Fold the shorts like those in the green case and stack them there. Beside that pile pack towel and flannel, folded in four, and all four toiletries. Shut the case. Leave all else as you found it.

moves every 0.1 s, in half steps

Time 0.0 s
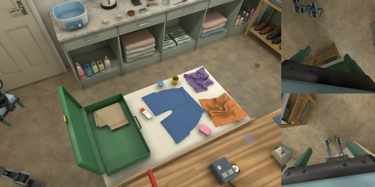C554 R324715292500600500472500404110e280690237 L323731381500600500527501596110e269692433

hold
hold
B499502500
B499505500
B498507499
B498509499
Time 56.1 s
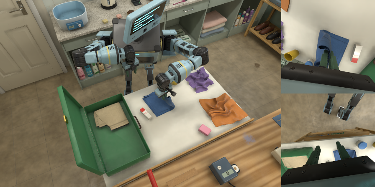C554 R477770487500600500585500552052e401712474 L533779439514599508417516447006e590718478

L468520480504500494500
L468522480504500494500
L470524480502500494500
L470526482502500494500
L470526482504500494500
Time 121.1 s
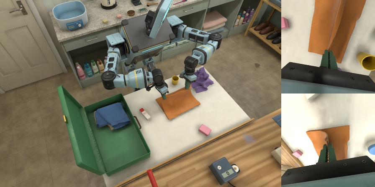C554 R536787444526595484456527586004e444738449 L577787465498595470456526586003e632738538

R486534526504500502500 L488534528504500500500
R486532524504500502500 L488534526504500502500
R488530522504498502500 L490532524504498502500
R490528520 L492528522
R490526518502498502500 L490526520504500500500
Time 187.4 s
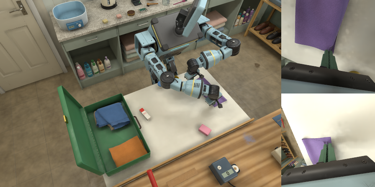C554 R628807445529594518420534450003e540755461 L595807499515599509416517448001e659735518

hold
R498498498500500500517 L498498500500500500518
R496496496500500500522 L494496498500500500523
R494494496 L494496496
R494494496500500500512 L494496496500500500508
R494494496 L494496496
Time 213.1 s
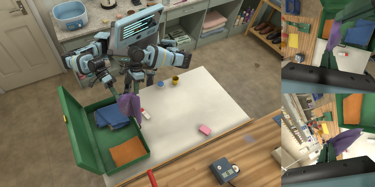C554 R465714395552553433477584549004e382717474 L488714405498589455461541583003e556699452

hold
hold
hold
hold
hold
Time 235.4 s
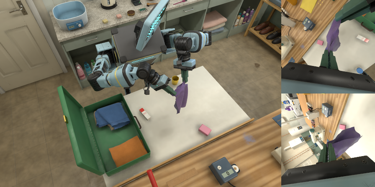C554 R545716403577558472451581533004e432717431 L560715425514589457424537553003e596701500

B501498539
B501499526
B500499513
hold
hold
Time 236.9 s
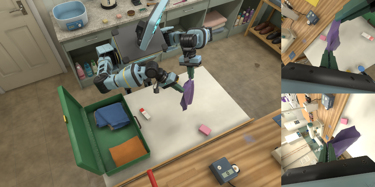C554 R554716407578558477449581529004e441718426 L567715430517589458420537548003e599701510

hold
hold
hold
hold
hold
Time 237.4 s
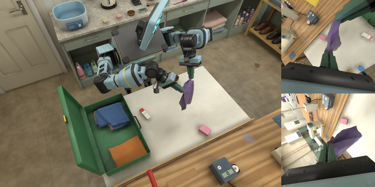C554 R554716407578558477449581529004e441717426 L567715430517589458420537548003e599701510

hold
hold
hold
hold
hold
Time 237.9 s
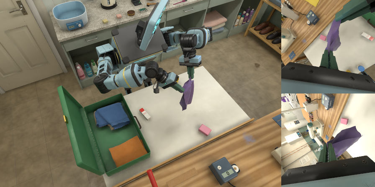C554 R554716407578558477449581529004e441717426 L567715430517589458420537548003e599701510

hold
hold
hold
hold
hold
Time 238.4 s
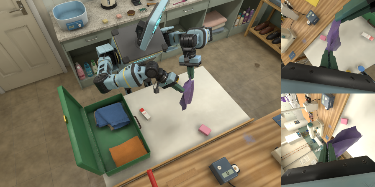C554 R554716407578558477449581529004e441717426 L567715430517589458420537548003e599701510

hold
hold
hold
hold
R500514472498512498500 L510514468498512498500
R500528446498524498500 L520528438498522496500
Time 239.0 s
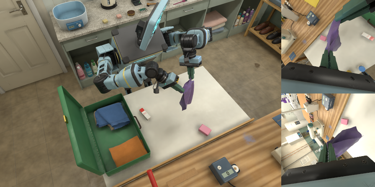C554 R554716407578557476450581530004e441718426 L567715429517589458421538548003e599702509

R498538438498528498500 L523536428498526498500
R496538446498528498500 L521536432498526498500
R492536456498528498500 L516536442498524498500
R490538462498526498500 L514536450496524498500
R490540468500526500500 L510540456496524498500
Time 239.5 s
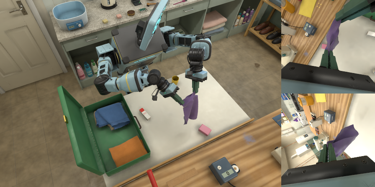C554 R553727392571555455461583540004e441720425 L572726410506588453437540566003e598710501

R488544474500526500500 L508542462498522498500
R484544482500524500500 L504542470500522498500
R482546490500524502500 L500544478500522500500
R480550500500524502500 L498550486502522500500
R478556506502524502500 L496554492502522502500
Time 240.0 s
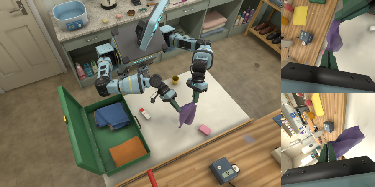C554 R549739389559555441471583548004e441723424 L572739403497588453452540578003e598718497

R476554510504522504500 L494552498504520502500
R478548514504516504500e498506498 L492546504504514502500
R480536520504510504500e494498500 L490534516504508502500
R478524526506504504500 L488522528504502502500
R476514536 L486514538504500502500
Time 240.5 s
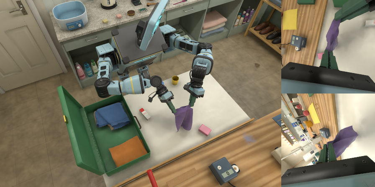C554 R545750394551559437475580554004e440725424 L568749405489589456460536584003e602724498

R474512544504502502500 L482510546506500500500
R472512550504502502500 L480508552506500500500
R470512552504502504500 L476508556504500502500e524494526
R470512554506502504500 L476512558506500502500
R470516554506500504500 L478514556506498502500
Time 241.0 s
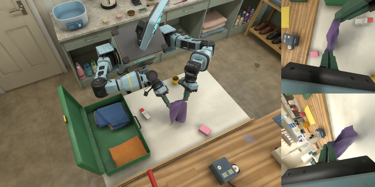C554 R538753407550562439474578557004e435725424 L562752419488591460460533586003e608724504

R472522552506500504500 L478520554506498504500
R472530550508502506500 L478528552508500504500
R472538550510502506500 L478536552510500502500
R472544550510500506500e490504498 L478542554510500502500
R472548552512500506500 L478546554508500504500
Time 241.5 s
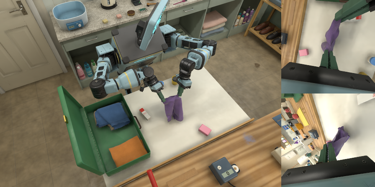C554 R531762421548567444471573562004e433726423 L555761433486593466459526588003e613727508

R472550550512500506500 L478550552508500504500
R474552548512500506500 L480552550510500504500
R476554546510500506500 L480554548510500504500
R476554544510500504500 L482554546508500502500e512518512
R478554542510500504500 L482556544508500502500e510516510
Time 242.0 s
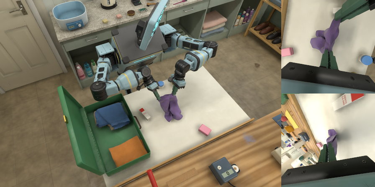C554 R525775434546574451468565569004e433732422 L549775445482594472459519589003e617733512

R478554540510500506500 L482556540508500502500
R478558538510498506500 L484558540508498504500
R480558538510498504500e500524496 L484560538508498504500
R480560536510500504500 L484564538506500502500
R480562534510500504500 L486564536506500502500
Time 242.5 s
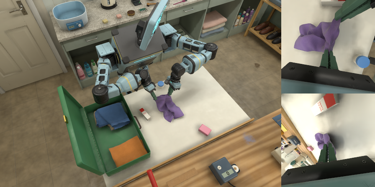C554 R520790444544579459466558574004e434739421 L544790456480595478458512590003e619740513

R482564534510500504500 L486568536506500502500
R482564532508498504500 L486568532506500502500
R484560530508498502500 L488566530506500502500
R490538518 L494542520
R494514506 Le502500502
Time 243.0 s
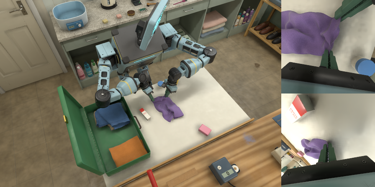C554 R516805452544583465464552578004e434750421 L540806463478596482458507590003e619750514

Re502494500 L502502502502500500500
hold
R498500500500500502500
hold
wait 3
R496496504500500502517 L502500504500498498517
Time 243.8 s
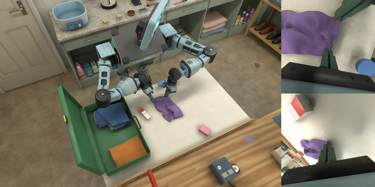C554 R516806452543583465464552578004e435750421 L540806463477596482458507591003e619749514

R496492506500500502523 L500498508500498498523
R496490508500500500500 L498496508502500500500
R496490510500500500513 L496496508502500500513
R496490508 L496496508500500500500
R498490508 L496498506
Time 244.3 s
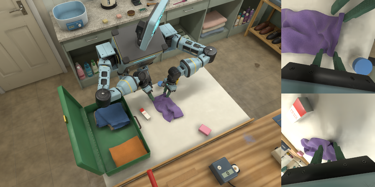C554 R515804454543583465464551578034e435748421 L540806465478596483458507590032e619748514

L498498504
R498496502502500500500 L500496502
R498478498510500506500 L502476500
R500458496520500510500 L506454502
R504446490524500512500 L510442506
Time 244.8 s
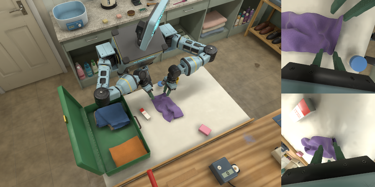C554 R515798454540587471462544581034e434744421 L540800466478596482458507590032e620746515

R504446482526500512500 L514442508
R508444474526500510500e480466504 L522442510
R508448470524500510500e486468504 L524446512
R506468480514500506500 L516468510
R502490492506500502500
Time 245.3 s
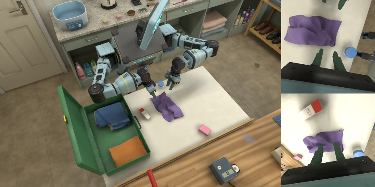C554 R517785448531594490459523588034e429736422 L545787469478596482458507590032e623739520

hold
R500500500 L500500498
hold
hold
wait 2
R500500502
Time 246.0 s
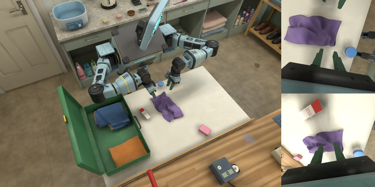C554 R517785448531595491459522589034e429736422 L545787468478596482458507590032e623739520

hold
hold
hold
R502500482498486502500 L494498506502490500500
R502500464496472504503 L488498510506478500500
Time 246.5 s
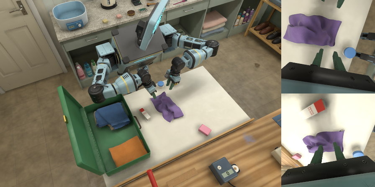C554 R517785446531595492453523585034e429737422 L544786469479596482453506588032e622739520

R502500458496466506500 L486498510506472498500
R502500460496466506500 L486498510506472498503e490482484
R504502462496468506500 L484498510506474500500
R506502462494468504500 L484500510506474500500
R508504464496466504500 L484502508508474500500
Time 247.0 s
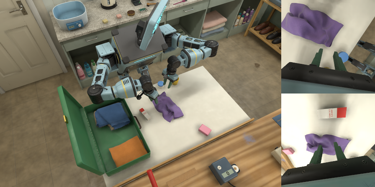C554 R518785435528596497428523565037e427738422 L540786472484597483432501573035e619735516

R508504466496466506503 L484502506508474498500
R510504468496468506500 L484502502506472498500
R510504470494468504500 L484502502506472500503
R510506470494468504500 L484504502506474500500
R512508472496468506500 L482506500506474498500
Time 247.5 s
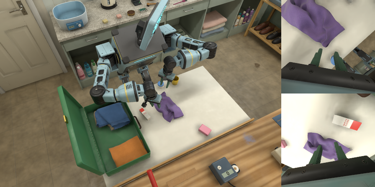C554 R521787426523597501410520539040e431740421 L536787473489598486416498554038e615733509

R514508474496468506500 L482506498506474498500e480486476
R514508474496468504503e522498500 L482506498506474500500
R516508476496466504500 L480506498508474500500
R518508476494466506500 L480508496508474498500
R518512478494468506500 L480510494506472498500
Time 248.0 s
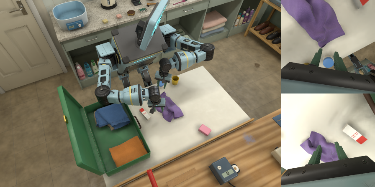C554 R525789419517599504402516508043e438740421 L531789472494599491405497531038e609731502

R518512480496468504500 L480510494506472500500
R520512482496468504500 L478512492506474500500
R522512482496468506500 L478512490506474498500
R522514484494468506500 L478512488506474498500
R522514486494468504500 L478514488506474500500
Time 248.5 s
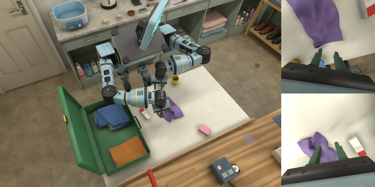C554 R530793415511599504403511477043e447742422 L525792469497600495400497505038e602731495

R524514486496468504500 L478514488506474500500
R526514488496468506500 L478514486506474500500
R528516490494466506500 L478516484506472498500
R528516490494466504500 L476518484506472498500
R528518490496468504500 L474518482506474500500
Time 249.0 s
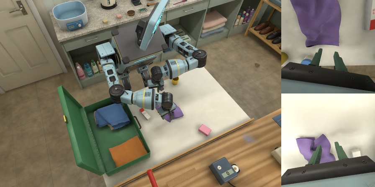C554 R537796412505600503413506451043e458743425 L519796466498600500402498482038e594734489

R530518492496468506500 L474518480506474500500
R532518496496468506500 L476520478506474498500
R530518498496470504500 L478518480506476498500e470504482
R518512498496482502500 L484512488504484500500
hold
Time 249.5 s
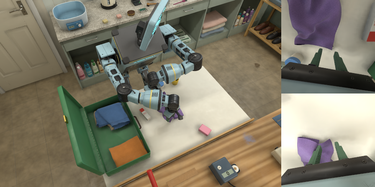C554 R544801410500600500429500429043e469745429 L513801461498600505408501461038e587736484

hold
R500500500500500500500
hold
R500500500
R500502500 L500502500
R500510500 L500510500
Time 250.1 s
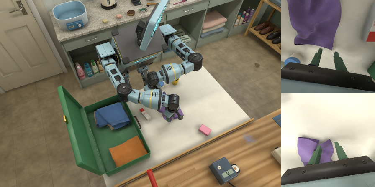C554 R544801410500600500429500429043e469745429 L513801461498600505408500461038e587736484

R500520500 L498520498
R500524500 L496526498
R500526500 L496526500
R500526502 L498524500
R500524502 L498522500
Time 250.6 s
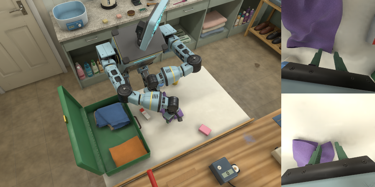C554 R544808411500600500429500429043e469748429 L512808461498600505408500461038e586739483

R500514500 L498516500
hold
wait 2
R500502500 L500502500
R500504500 L500504500
hold
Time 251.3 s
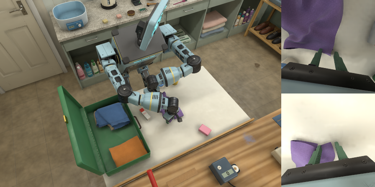C554 R544809411500600500429500429043e470750429 L512809461498600505408500461038e586741483

hold
hold
R500502500 L500506500
R500504500 L500508500
hold
hold
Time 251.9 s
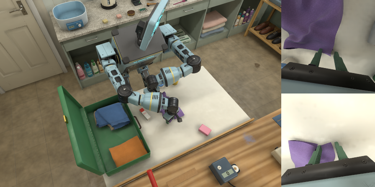C554 R544810411500600500429500429043e470750429 L512809461499600505408501461038e585741483

hold
R500504500
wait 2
R502504500500500500494 L502506500500500502496
R502504502502500500490 L502506502500500502492
R504504504 L504506502
R504504504500500500493 L504506502500500502493
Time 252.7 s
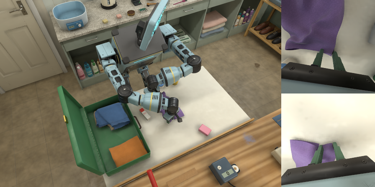C554 R545810411501600501429501430033e470750429 L512809461498600505408500461030e586740483

R504504504500500498500 L506506502
R502504502502500498496 L504506502500500500497
R504504504 L506506502
R504504504502500500495 L506506502502500500496
R504504506 L506506502
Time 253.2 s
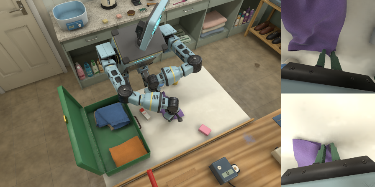C554 R546810412502600502429503429017e470750429 L513809461499600504408501461017e587740484

R504504504500500500496 L506506502500500502496
R504504504 L506506502
R506504504502500500494 L506506502500500500494
R508504506502500498494 L510506504502500500494
R508504508500500500495 L512506504
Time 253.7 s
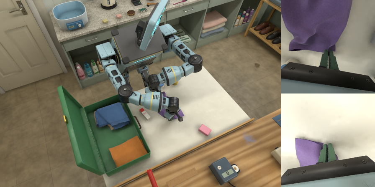C554 R547810413503600503429504430004e470751430 L515809462498600504408500461005e589740485

L508506504
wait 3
L504506500
hold
hold
R504494498502502498500 L504496500500496498500
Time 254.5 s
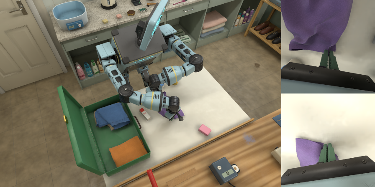C554 R548810414503600503429504430003e471751430 L516809462498600505408500461005e589741485

R508484496502506498500 L506486500498494496500
R510474496504508496500 L508478500496494496495
R512470500504508496500 L510472502496494494500
R512470500504508496500 L510470504498494494500
R514468500504508494500 L512470504500494496500
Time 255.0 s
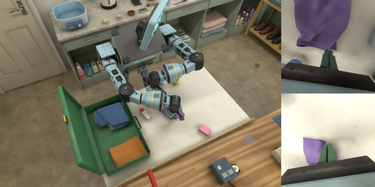C554 R550803414506600506425509435003e472748430 L518803463502600502410503456002e590736486

R516466500506508492500 L514468504500494496500
R518466502506508492500 L514464506500494496500
R520462502506510492500 L518462510502494496500
R522458504508510490500 L522458512502494496500e514468516
R526454506510510488500 L526454514504494496500e514466518
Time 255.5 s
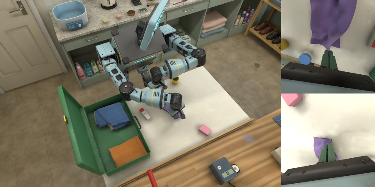C554 R555793414515598511421518442003e474744431 L523793465505600503413506451002e593729489

R530450506510510486500 L530452516504496494500
R532450508510510486500 L532450518504496494500
R532450510510510484500 L532450518504496494500
R532454510508508484500 L532454516504498494500
R530458510508504486500 L532458514
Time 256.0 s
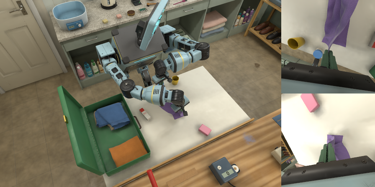C554 R564780416529594517420534451003e476740433 L531780469510599506415512448002e598721495

R528464510508500490500 L530464514504500496500
R528468508506500490500 L528468512504500494500
R528470508504500490500 L524472510504500494500
R526472508504500492500 L524474510504500494500
R526476510504500492500 L524474510504500494500
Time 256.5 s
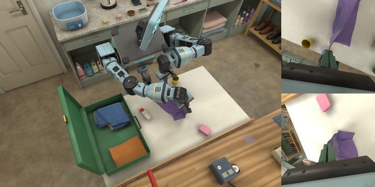C554 R571771419537590522423544454003e482737437 L539771472515598509416518449002e601717500

R522480508504500494500 L522478510504500494500
R512488504 L514488504
R506496502502500498500
hold
hold
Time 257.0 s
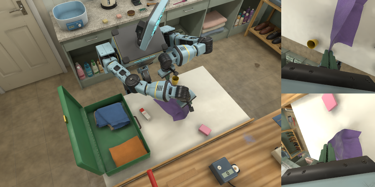C554 R575768420540588525424547455003e485736439 L542768473518598511416521449002e602716502

hold
hold
R498500498
hold
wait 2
R482472492498502504500 L486472494496502504500
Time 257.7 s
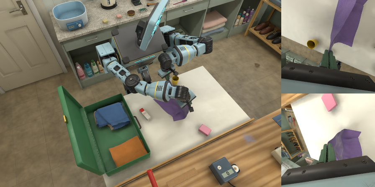C554 R574768420540588524424547455003e484736439 L542768473518598511416521449002e602716502

R464444482496504506500 L470442488494504510500
R456432480494504508500 L464432486494504512500e480466502
R456438482496504508500 L464438484494504510500
R458444480496504508500 L466444482494504510500
R458450480496502508500 L466450482494502510500
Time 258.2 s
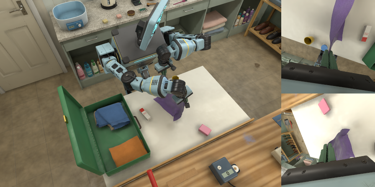C554 R564752415535592519420540456003e479726437 L533752469509600505413510452002e597708501

R458456480496502508500 L464456484494502510500
R458460480496502508500 L462460484496504508500
R458464480496504510500 L462464484496504508500
R458468480496504510500 L464468482496502508500
R458472480496502508500 L464470482496502508500
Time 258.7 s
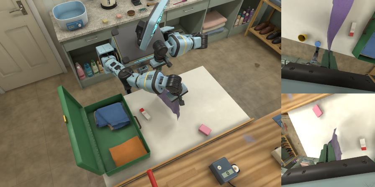C554 R552741409528595515416531456003e476719438 L523742465501600501411501454002e590704499

R458474480496502508500 L462472482496502506500
R458476480496502508500 L462476482496502506500
R458478480496502508500 L462480482496502506500
R458484480496502510500 L462484482496502506500
R460488482496502510500 L464488482496502506500
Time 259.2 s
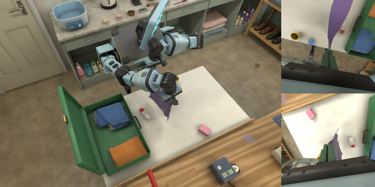C554 R541735404521597511413523457003e472714437 L512735460495600498411495455002e582702495

R474492488 L478492490498502504500
L492498496
L500500500
hold
hold
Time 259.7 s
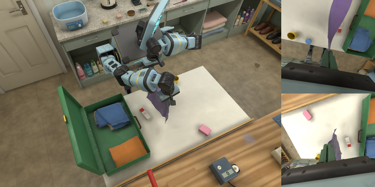C554 R537734402518598510412521457003e470714437 L510735459494600497410493456002e580701494

hold
hold
hold
hold
hold
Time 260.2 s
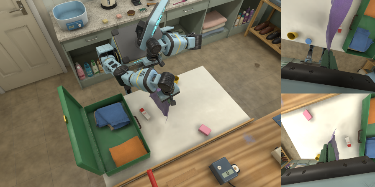C554 R537734402519598510412521457003e470714437 L510735459494600497410493456002e580701494

hold
hold
hold
hold
hold
